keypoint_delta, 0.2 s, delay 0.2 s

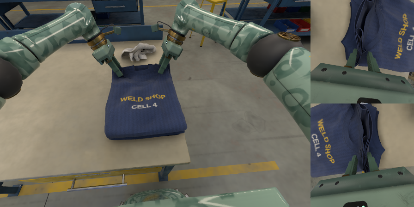R 23 357 444, -40 89 -24, -11 21 97, 30. L -155 362 432, 42 90 -15, 11 -21 -97, 30. Base. Head -6 54. Camera 1261, 0 81 58, 100 0 0

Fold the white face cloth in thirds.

R500493509499505504497501525 L499493507500505507498501526 B500500500 E500500
